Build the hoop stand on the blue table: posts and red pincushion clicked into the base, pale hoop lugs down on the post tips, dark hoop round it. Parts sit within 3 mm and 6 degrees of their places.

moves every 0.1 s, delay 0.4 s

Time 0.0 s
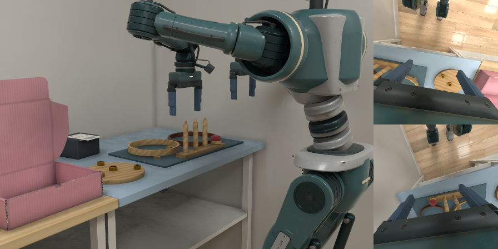C511 R553554671500600501436501424110e614531701 L499559611499600500436499423110e475490542

hold
R500501499
R498503495497499501500
R496507489493497502500
R493511482489496504500e506505499
R490514475484495506500e507506498
R489514468480494507500e510509498
R487513463477495509500e512511497
R485511461475497511500e514512496
R483507460473499513500e515514495
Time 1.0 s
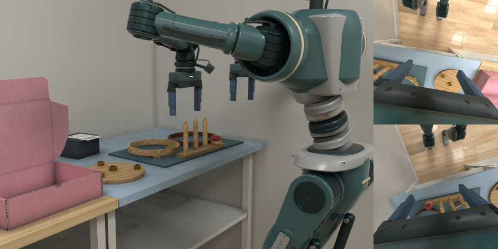C511 R551558665496599489439489421110e616533700 L499559611499600500436499423110e475490542

R482502462472502514500e516514494
R480498466472505515500e518513494
R480495475473508515500e517512493
R481494485475512514500e518511493
R502499502500500501500
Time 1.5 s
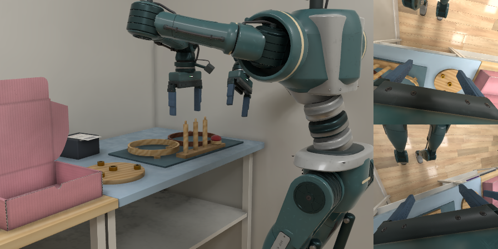C511 R543564645481582446451445433110e622540698 L499559611499600500436499423110e475490542

hold
hold
hold
hold
R502500502
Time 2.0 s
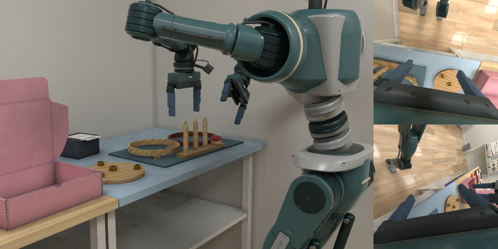C511 R538563636469565431456426449110e625542696 L498560610499600500436500423110e475490542

Re499507496
Re499512493
hold
hold
hold
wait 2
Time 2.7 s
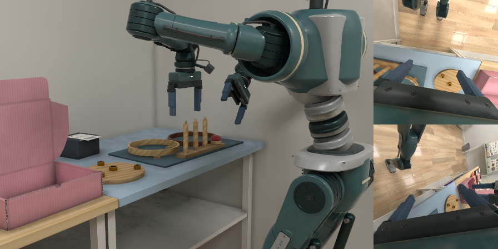C511 R538563636469565431456426449110e625543696 L499559611499600500436499423110e475490542

hold
R500500501e499510495
Re497522487
Re496529481
Re495529479
Re493529477
Re491528475
Re489527473
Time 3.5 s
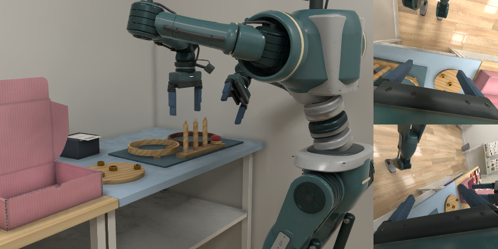C511 R538563637469565431456426450110e624551692 L499559611499600500436499423110e475490542

Re489522476
R500500500
hold
hold
hold
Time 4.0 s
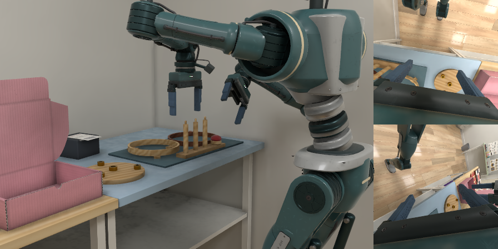C511 R538563637469565431456426450110e620565678 L499559611499600500436499423110e475490542

R496508495497504501500 L503490506500500500460
R493517489493508501500 L507478513500499500460
R492525485491512501500 L510468520500499500460
R491528484490514501500e523520469 L512463523500499499460
R496530486489515501500e529519466 L513461524500499499460
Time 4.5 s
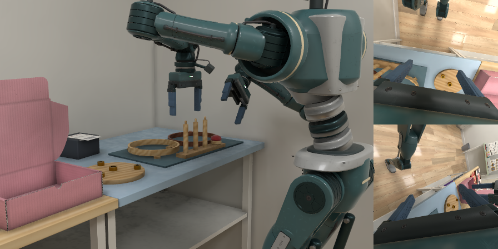C511 R538564636467564431455425452110e620566677 L499558612499600500436499423109e475489543

R502528490489515501500 L512463523500499500460
R510522496490516501500 L510469519500499500468
R515515500490516502500 L508477514
R522512504489515502500 L504488507
R528512508489515501500
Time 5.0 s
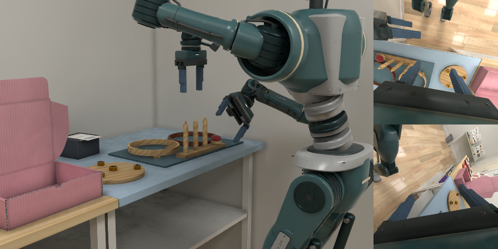C511 R536579629450550430447418479110e634575662 L505539624500600500437499422064e479480554

R531512510489515501500e549488470
R532512509489515501500e545485466
R533513509489515501500e542483464
R532513510489515501500e536481464
R532513510489515501500e530481463
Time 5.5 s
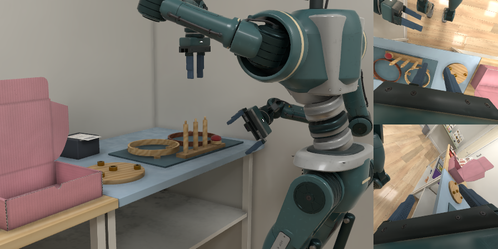C511 R548586631430536439448415510110e659573648 L507533628500600500438500422041e481478558

R532512510490515501500e524481462
R526510508492512501500
R519508506493509501500
R510505503
hold
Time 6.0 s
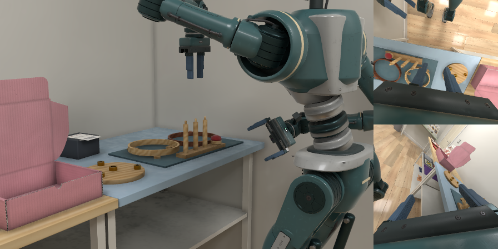C511 R566592637414524454456419540110e678563629 L507533627500600500438500422041e481478558

hold
hold
hold
B501500499
B509498492
R500500500 B523495480
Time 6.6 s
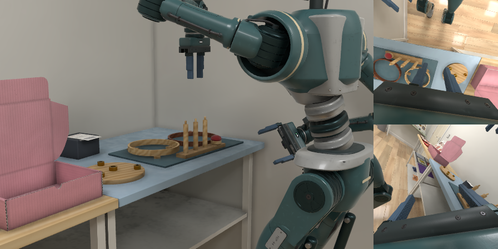C511 R571594638411520460461422548110e680560622 L507533627500600500438500422041e481478558

B539492467
B549490459
B552489456
B548489458
B538492467
B523495479
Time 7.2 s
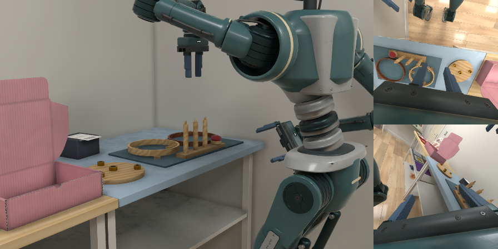C511 R568594649408520466464422551110e675560627 L503533643500600500433500426041e471478579

R500499499500501500500
R501499498
hold
hold
hold
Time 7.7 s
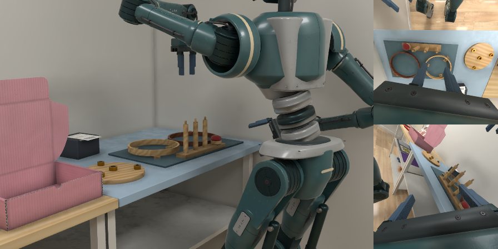C511 R565594669405520477470422555110e670560632 L500533671500600499424499435041e461478607

hold
hold
R500501500 L500501500
R500506500e500506500 L500506500e500506500
R500513500e500514500 L500514500e500514500
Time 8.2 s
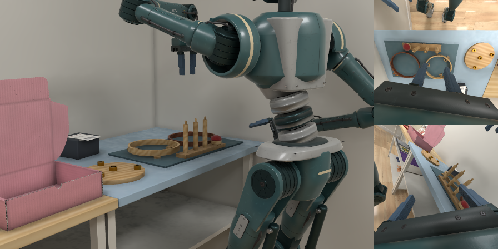C511 R565594668405520478471422555110e670560632 L500533669500600500424500435041e462478606

R500520500e500520500 L500521500e500520500
R500526500e499523500 L500526500e499523500
R500527500e498524500 L500527500e499524501
R500523500e499522500 L500522500e500522500
R500521500e500521500 L500521500e500522500
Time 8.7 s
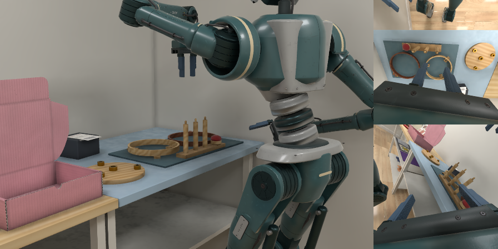C511 R565598668405520478471422555110e670565632 L500537669500600500424500435041e462483606

R500521500e500521500 L500521500e500521500
R500521500e500521500 L500521500e500521500
R500520500e500521500 L500520500e500521500
R500519500e501520500 L500519500e500520500
R500516500e502519501 L500516500e501518500
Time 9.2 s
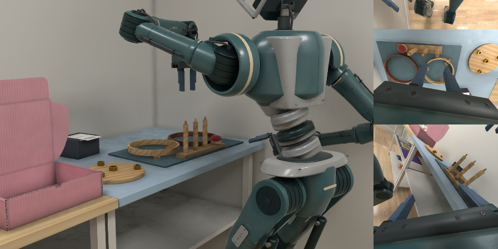C511 R565611668405520478471422555110e669577631 L500550669500600500424500435041e461495606

R500509500e502513501 L500509500e501512499
hold
hold
R500501500
hold
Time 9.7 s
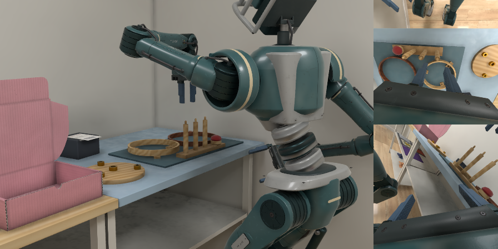C511 R565621668405520478471422555110e670587632 L500560669500600500424500435041e462505606

hold
L499508500
L497519499
L496529499500499501500
L495534499
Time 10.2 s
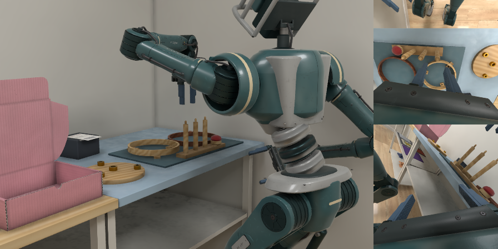C511 R565621668405520478471422555110e670587632 L500560669500600500424500435041e462505606

L496535499
L498534499
L500531500
L500529500e499510504
L500525500
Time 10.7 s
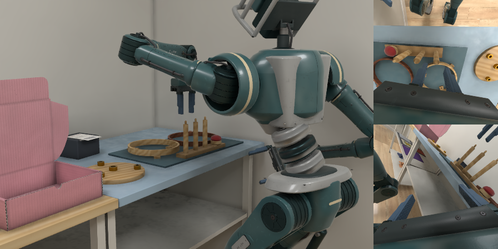C511 R565621668405520478471422555110e670587632 L498573669499600500425499434041e459512606

L500519500
L500512500
hold
hold
hold
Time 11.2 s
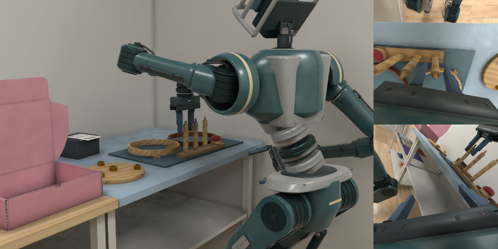C511 R565621668405520478471422555110e670587632 L498588669499600500425499434041e459518608

hold
L500500500500500500460
hold
hold
hold
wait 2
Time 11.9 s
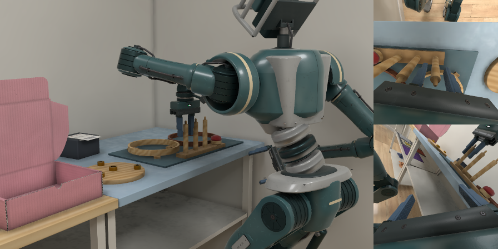C511 R565621668405520478471422555110e670587632 L498590669499600500425499434036e459518608

hold
hold
L499489500
L496479498
L488479494
L478485490
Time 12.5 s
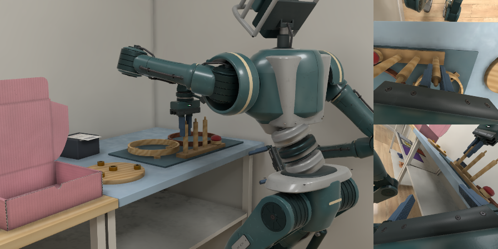C511 R565621668405520478471422555110e670587632 L498590669499600500425499434018e458518609

L466487484500499500500
L457488480
L453490477500499500500e489499458
L452491477
L451492477500499500500
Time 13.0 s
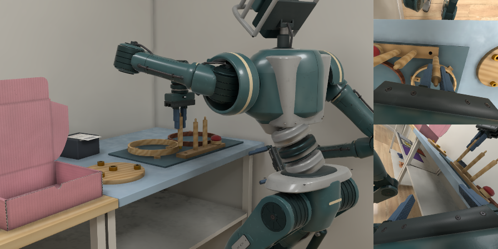C511 R565621668405520478471422555110e670587632 L489581664499600500425499434018e455515599

L451493477
L452495478
L452495478500499501500
L452496477e500504475
L451497477500499500500e501503478
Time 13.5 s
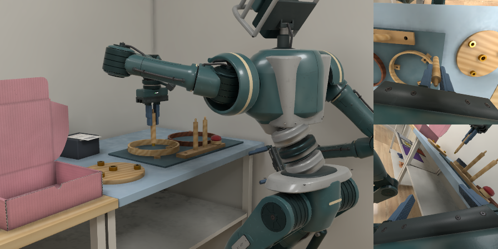C511 R565621668405520478471422555110e670587632 L464576651500600500426500433018e451517578

L451499477e501504483
L453502478e501505486
L460504481500499501500e501504489
L468506484
L481512491
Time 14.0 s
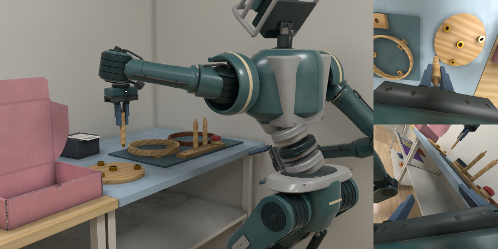C511 R565621668405520478471422555110e670587632 L439574639500600500427501432018e452520565

L490516496
L497512499
hold
hold
hold
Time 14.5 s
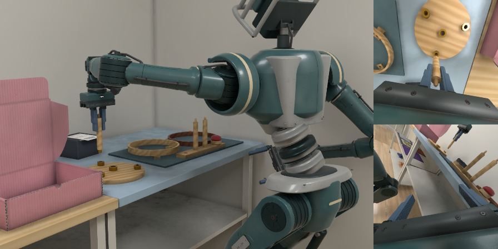C511 R565621668405520478471422555110e670587632 L425579631500600500427500431018e452523562

L502501499
L505504499
L504506499
L502506500
L500506500
L500505500
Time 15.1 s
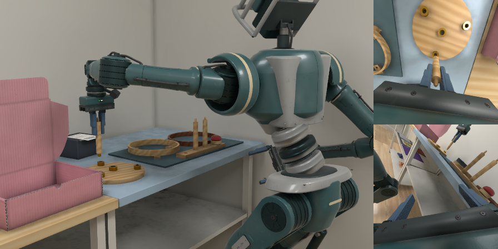C511 R565621668405520478471422555110e670587632 L425581631500600500427500431018e452523561

L500505500
L500506500
L500506500
L500505500
L500503500
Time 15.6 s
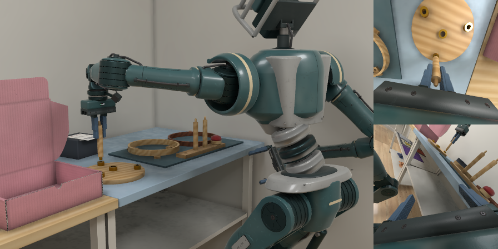C511 R565621668405520478471422555110e670587632 L426584631500600500427500431018e452524561

hold
hold
L500504500
L500509500
L500512500
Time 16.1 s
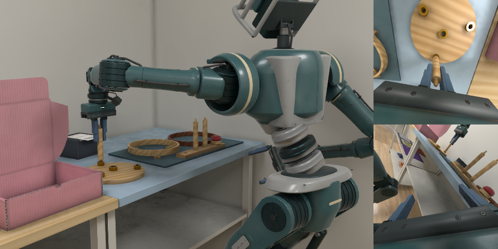C511 R565621668405520478471422555110e670587632 L426586631500600500427500431018e452525561

L500513500
L500514500
L500511499
L500503499
L501496499
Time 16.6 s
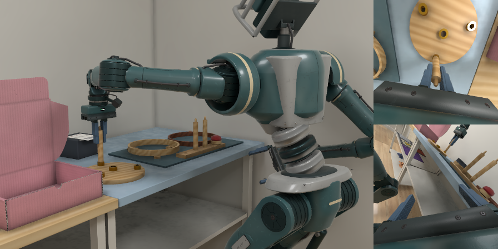C511 R565621668405520478471422555110e670587632 L426588631499600500428499431018e451526562

L501494499
hold
hold
hold
L509498500
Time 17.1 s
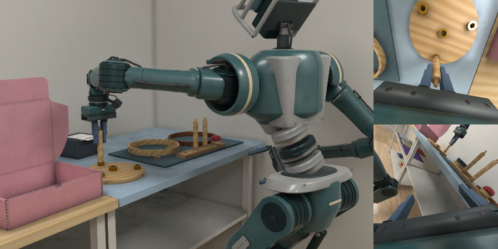C511 R565621668405520478471422555110e670587632 L426588631499600501427500431018e452526561

L518499499
L520501499
L515502499499499499500
L509502500
hold
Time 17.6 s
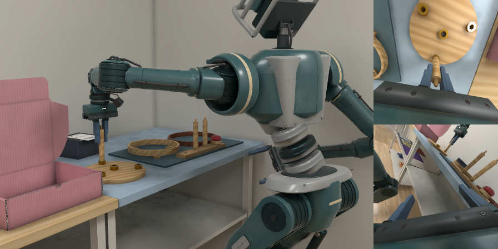C511 R565621668405520478471422555110e670587632 L429587631499600500427499432018e452526560

hold
hold
L500500499500500500522
hold
hold
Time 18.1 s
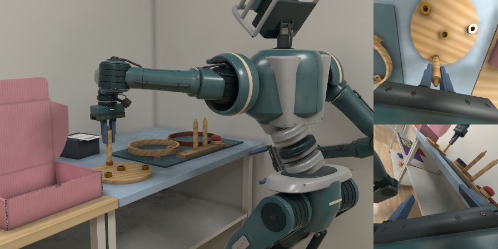C511 R565621668405520478471422555110e670587632 L433588631500600499428499431018e452526559

hold
hold
hold
L500485500e501493499
L501471501e502489497
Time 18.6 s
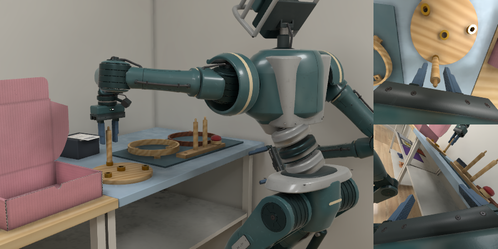C511 R565621668405520478471422555110e670587632 L434588631500600499428499431040e452526559

L505463503501500501500e502488498
L510464507502500502500
L520468514502500502500
L530473520502500502500
L538479525502499503500
L542485527503499503500
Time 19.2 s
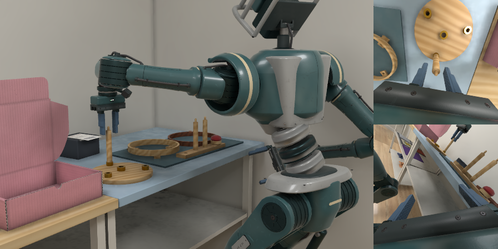C511 R565621668405520478471422555110e670587632 L435576632499600501428500431040e453521559

L544489530503500502500e501484525
L544492530503500502500
L546495530503500502500
L546498530503500502500
L545500530503500502500
